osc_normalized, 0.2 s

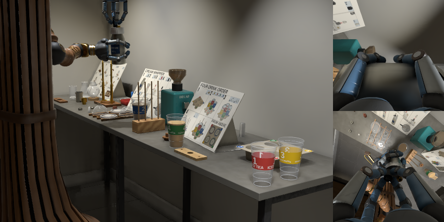R 538 63 576, 0 0 -100, -52 -86 0, 21, tips 0 -21 180, 20 0 180, 0 20 180, -22 0 179. L 570 0 421, 71 -71 2, 49 51 71, 39, tips 0 32 175, 25 2 173, -3 -26 173, -25 -2 172. Base. Camera -1282 -1993 604, 72 66 -19, 68 -74 1

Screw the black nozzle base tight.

[-0.001, 0.000, -0.002, -0.003, -0.004, -0.519, 0.94, 0.000, 0.031, -0.017, -0.029, 0.002, -0.030, 0.001, -0.030, -0.029, 0.066, 0.002, -0.026, 0.000, 0.000, 0.000, 0.000, 0.000, 0.000, 0.75, 0.000, 0.000, 0.000, 0.000, 0.000, 0.000, 0.000, 0.000, 0.000, 0.000, 0.000, 0.000, 0.000, 0.000, 0.000]
